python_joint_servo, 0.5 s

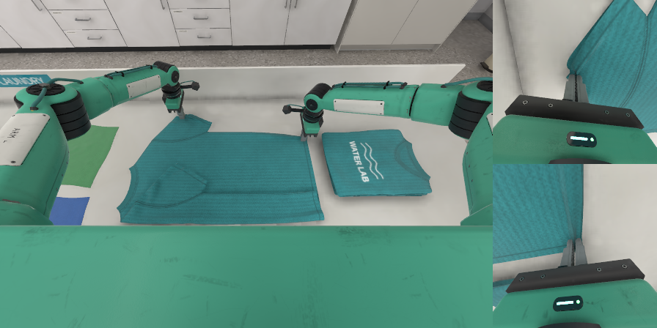R joints 79 35 -111 81 84 -62 -41, 633 -232 815, 0 -1 -100, 100 1 0, 4. L joints 74 25 -101 47 91 -67 -66, 751 282 815, 0 0 -100, -100 -1 0, 2. Torso joints 716. Base. Head 0 60. Camera 122 0 1490, 50 0 -87, 0 -100 0
right.servo_j([1.372, 0.608, -1.933, 1.410, 1.459, -1.080, -0.715])
right.gripper.move(0.004)
left.servo_j([1.289, 0.432, -1.761, 0.820, 1.590, -1.166, -1.150])
left.gripper.move(0.002)
torso.move(0.716)
base.move(0.000, 0.000, 0.000)
head.move(0.001, 1.049)

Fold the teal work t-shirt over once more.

right.servo_j([1.399, 0.637, -1.919, 1.461, 1.465, -1.107, -0.713])
right.gripper.move(0.000)
left.servo_j([1.360, 0.513, -1.750, 0.990, 1.562, -1.235, -1.062])
left.gripper.move(0.000)
head.move(0.001, 1.046)
